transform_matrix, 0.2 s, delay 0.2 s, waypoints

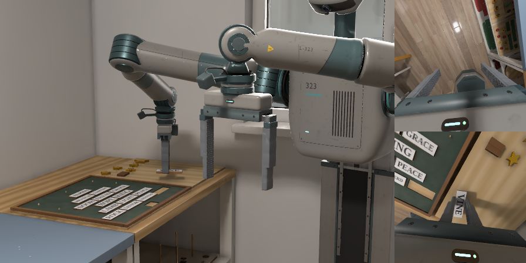R 67 -664 53, 0 0 -100, -80 -61 0, 29. L 709 92 272, 0 0 -100, 0 -100 0, 128. Camera 1659 752 572, -77 -61 -18, -62 78 0
right matrix: 0.606 -0.796 0.001 0.067 -0.796 -0.606 -0.002 -0.664 0.002 0.001 -1.000 0.053; gripper: 0.029
left matrix: 1.000 0.001 -0.002 0.709 0.001 -1.000 0.001 0.092 -0.002 -0.001 -1.000 0.272; gripper: 0.128

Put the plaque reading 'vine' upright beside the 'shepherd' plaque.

right matrix: 1.000 -0.012 0.002 0.164 -0.012 -1.000 0.005 -0.601 0.002 -0.005 -1.000 0.047; gripper: 0.023
left matrix: 1.000 0.005 -0.002 0.709 0.005 -1.000 -0.001 0.092 -0.002 0.001 -1.000 0.272
